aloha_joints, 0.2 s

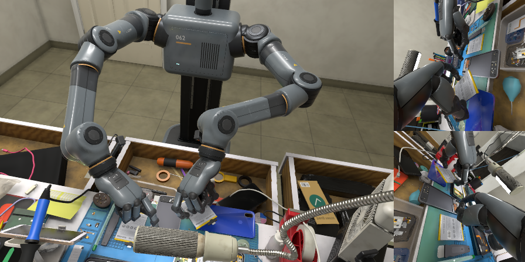R joints 97 34 -124 45 7 37 94, 773 -41 152, 25 10 -96, 41 89 19, 0, tips 35 77 94, 29 109 121, 6 41 65, -13 37 59. L joints 71 50 -66 91 46 -58 19, 734 118 174, 32 32 -89, -78 62 -6, 32, tips 16 -13 112, 27 -80 113, 6 -44 64, -13 -42 57. Torso joints 437. Camera 1085 139 767, -73 -9 -68, -17 98 6
[1.248, 0.868, -1.157, 1.592, 0.808, -1.019, 0.340, 0.33, 0.016, -0.013, 0.112, 0.027, -0.080, 0.113, 0.006, -0.044, 0.064, -0.013, -0.042, 0.057, 1.693, 0.601, -2.166, 0.793, 0.121, 0.644, 1.636, 0.00, 0.035, 0.077, 0.094, 0.029, 0.109, 0.121, 0.006, 0.041, 0.065, -0.013, 0.037, 0.059, 0.437]

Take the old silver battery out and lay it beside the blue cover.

[1.248, 0.847, -1.162, 1.582, 0.729, -1.131, 0.495, 0.18, 0.020, -0.031, 0.108, 0.026, -0.063, 0.108, 0.006, -0.045, 0.063, -0.013, -0.043, 0.056, 1.704, 0.600, -2.162, 0.790, 0.090, 0.661, 1.570, 0.00, 0.035, 0.077, 0.094, 0.030, 0.109, 0.120, 0.006, 0.040, 0.065, -0.013, 0.037, 0.059, 0.437]
